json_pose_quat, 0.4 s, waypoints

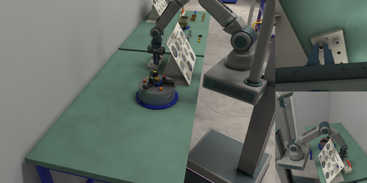R 577 107 887, 0 0 -100, 98 20 0, 12. Base. Camera -357 1366 1679, 56 -62 -55, -76 -65 -4
{"arm": {"position": [0.577, 0.107, 0.887], "rotation": [0.001, 0.634, 0.774, 0.001], "gripper": 0.012}, "base": [0.000, 0.000, 0.000]}

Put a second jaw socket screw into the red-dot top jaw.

{"arm": {"position": [0.573, 0.111, 0.936], "rotation": [0.001, 0.631, 0.776, -0.001], "gripper": 0.000}}
